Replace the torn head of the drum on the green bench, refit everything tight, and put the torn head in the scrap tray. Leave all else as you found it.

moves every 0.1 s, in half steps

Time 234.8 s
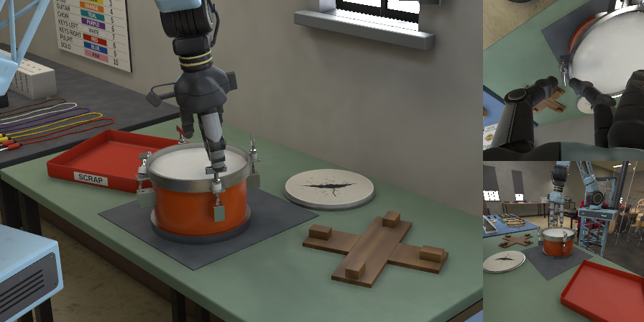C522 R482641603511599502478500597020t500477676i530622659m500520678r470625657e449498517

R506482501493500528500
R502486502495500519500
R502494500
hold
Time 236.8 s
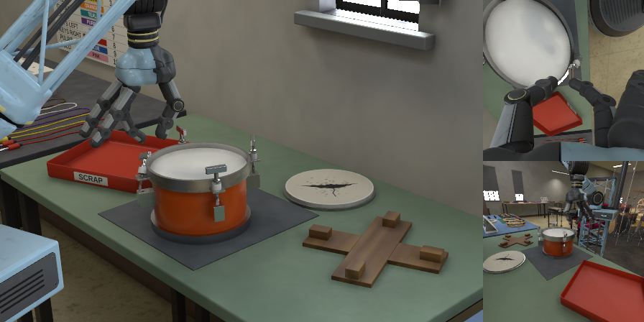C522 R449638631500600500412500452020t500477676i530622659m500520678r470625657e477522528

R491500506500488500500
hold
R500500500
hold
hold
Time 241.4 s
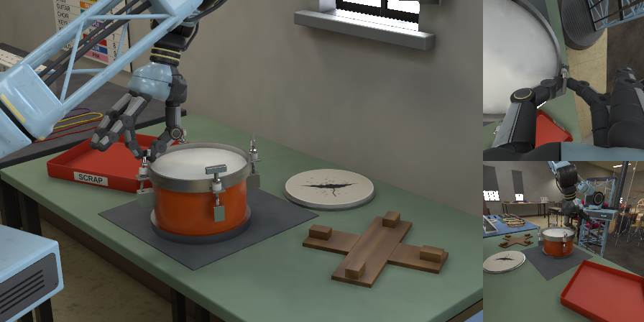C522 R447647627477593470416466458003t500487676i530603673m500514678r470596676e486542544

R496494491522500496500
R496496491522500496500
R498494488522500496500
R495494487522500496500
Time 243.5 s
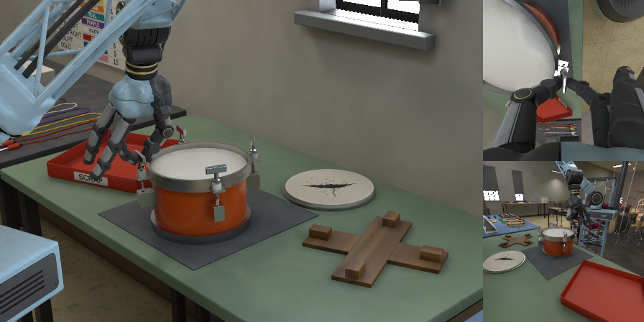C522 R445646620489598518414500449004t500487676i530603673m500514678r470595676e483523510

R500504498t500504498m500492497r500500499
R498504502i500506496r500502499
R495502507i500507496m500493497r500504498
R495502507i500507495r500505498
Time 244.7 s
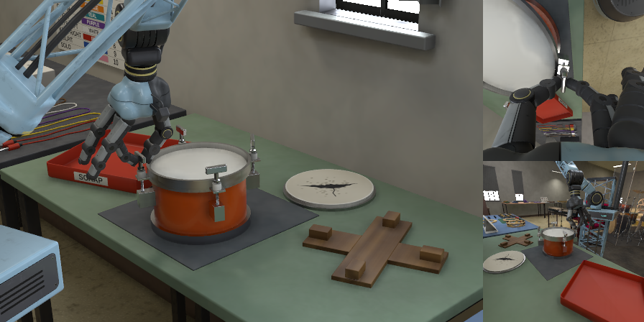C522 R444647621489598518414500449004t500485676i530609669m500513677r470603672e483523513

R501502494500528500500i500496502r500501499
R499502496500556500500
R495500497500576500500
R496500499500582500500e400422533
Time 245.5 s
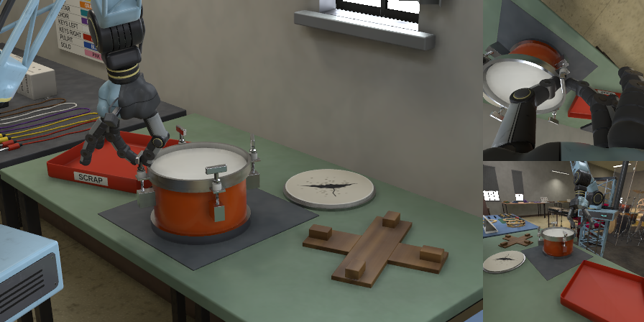C522 R444648621506598521404499529005t500485676i530605671m500513677r470604671e453501523

R494500501500584500500e425474544
R494500501500586500500t500505498m500496499r500501500
R496500501500582500500
R496498501500554498500
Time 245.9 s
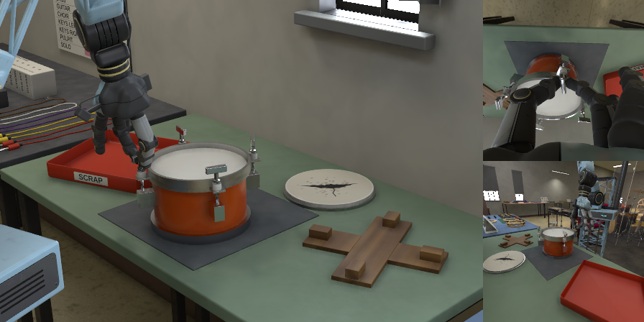C522 R444648621517598512441500581005t500485677i530605671m500513677r470606671e440497532

hold
Rm500497499
R496500501
hold
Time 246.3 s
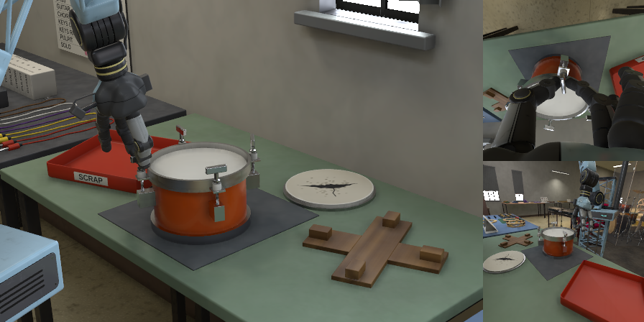C522 R444648621519598511449500586005t500485676i530605671m500513678r470606671e438497533

R498498500t500509496m500492497r500499500
R498496500t500512495i500496502m500488495r500496502
R496494501i500494504r500493503
R496490501i500493504m500488495r500493504
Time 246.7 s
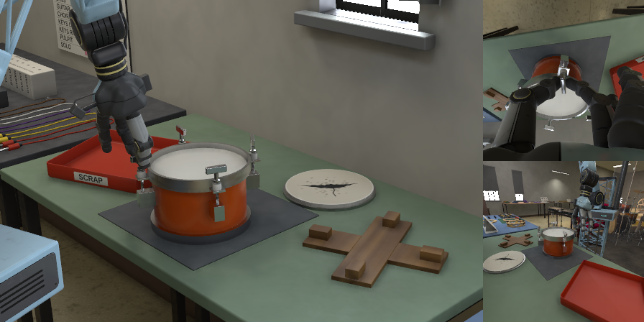C522 R444648621519598510449500586004t500485676i530602672m500512677r470602672e438497533

R496488501i500494503r500494503
Rr500496502
Ri500497501r500497501
hold
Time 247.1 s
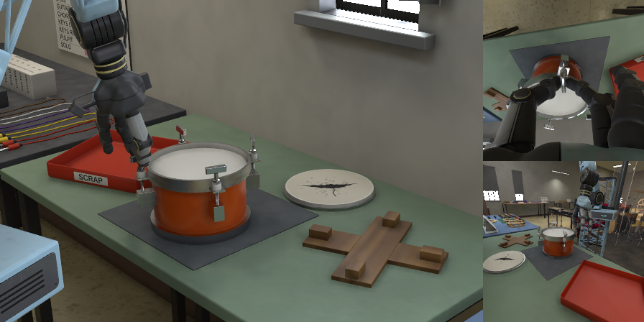C522 R444647621519598510449500586004t500485676i530595676m500513678r470595676e437497532

hold
R498498502
R498502502
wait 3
Rt500506498m500494498
Rt500499500m500499500
Rm500501500
R498502500
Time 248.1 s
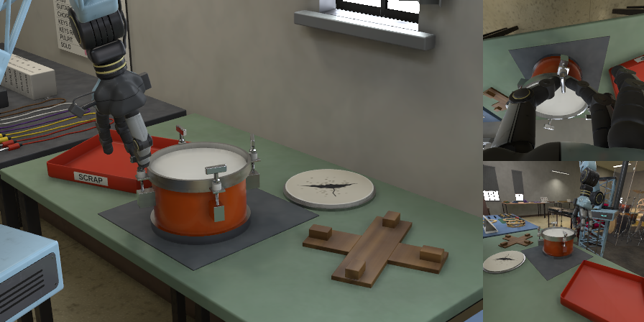C522 R444647621519598511449500586006t500484677i530595676m500513678r470595676e437497533

Rt500500499m500501500
Rt500499500i500502499m500502500r500502499
Rt500495500i500504498m500505500r500504498
Rt500492499i500515492m500507500r500516492
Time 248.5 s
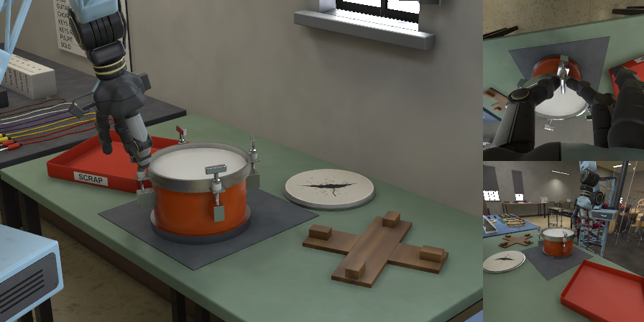C522 R443647621519598511449500586012t500481676i530598675m500516678r470597675e437497533

Ri500520488m500505500r500520488
Rt500497499i500519488
Ri500515489r500514490
Rt500501500i500510493
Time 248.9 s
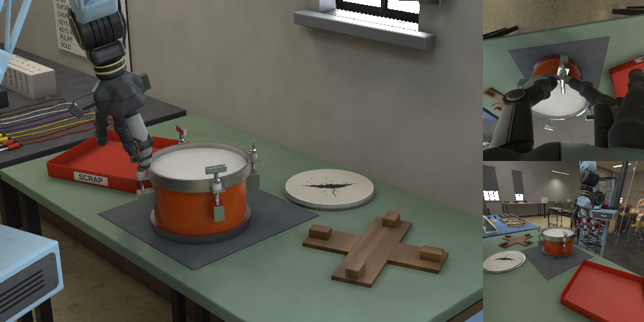C522 R443647621519598511449500586020t500476675i530619661m500520678r470619662e437497533

Ri500506495r500507495
Ri500503497r500504497
hold
Rr500501499
Ri500501499m500501500
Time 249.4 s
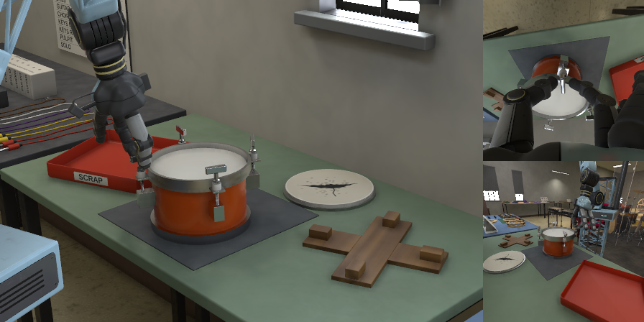C522 R443647621519598511449500586020t500477675i530624657m500520678r470624657e437497533

R500496500
R500484500r500502498
R502472500498500502500e502494479
R504470501494500511500e527504479
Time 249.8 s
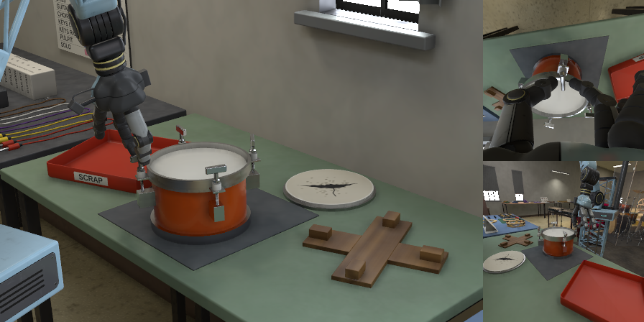C522 R443644621518598510449500586020t500477675i530624657m500521678r470623659e437496531

R507476503488500521500e552518484
R507480505485500527500e565528490
R505480503484500525500e564530494
R502486502491500518500
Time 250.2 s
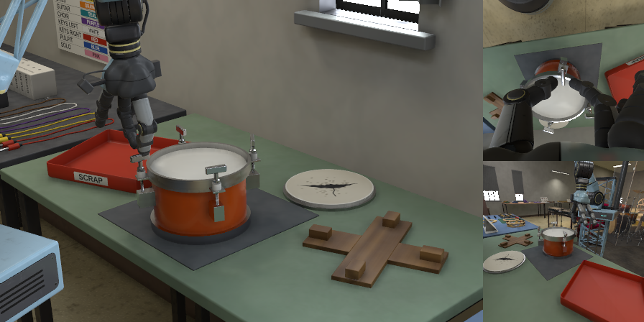C522 R444640621505600503449500586020t500477675i530624657m500521678r470623659e447500528

hold
hold
hold
hold
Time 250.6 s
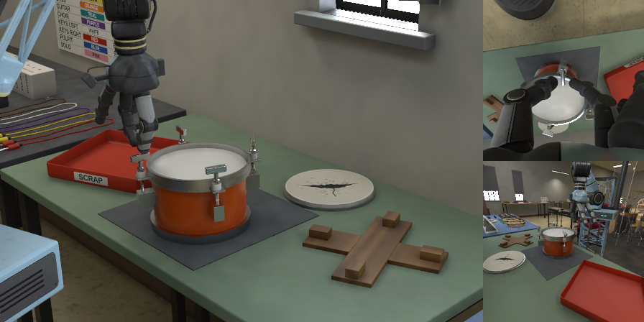C522 R444639621500600500449500586020t500477675i530624657m500521678r470623659e450501528

R500498500500508500500
R500496500500518500500
R500494500500530500500
R500496498500536500500
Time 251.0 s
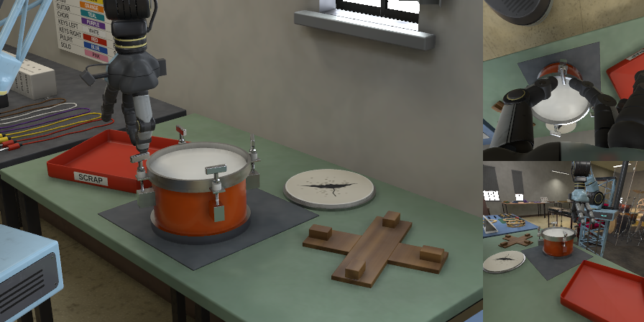C522 R444639621500600500462500592020t500477675i530624657m500521678r470623659e448500528

R500500498500526500500
R500506498
hold
hold
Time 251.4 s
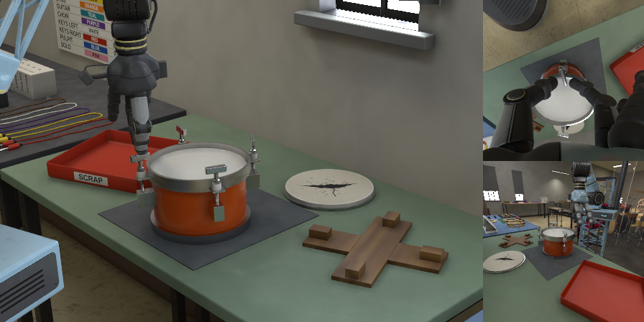C522 R444639621500600500470500595020t500477675i530624657m500521678r470623659e446500529

hold
hold
hold
R502516500500508500500
R504530497500520500500
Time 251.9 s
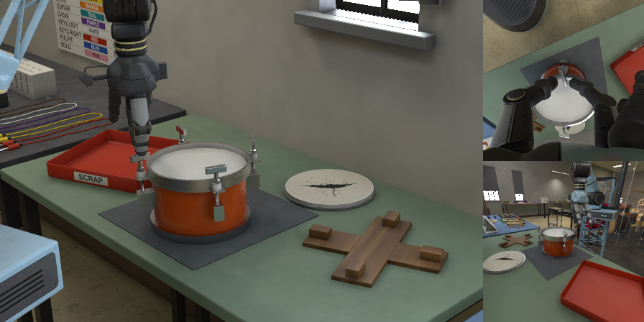C522 R444641621500600500473500596020t500477675i530624657m500521678r470623659e447500529

R502536498500550500500
R500528500500578500500
R498518500500596500500e468492524
R500508500500598500500e466490516
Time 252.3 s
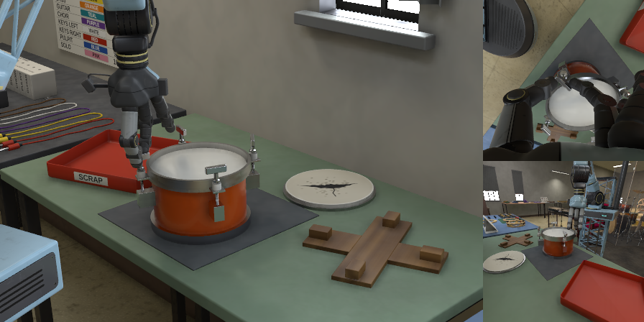C522 R444646621500600500518500598021t500477675i530624657m500521678r470623659e443500535

R502502498500596500500t500499500m500501500r500502498e462488513
R500498498500596500500t500502500i500499501m500496499r500501499
R500500500500596500500t500506498i500497503m500490497r500498502
R500500500500594498500t500509497i500494505m500485495r500494505
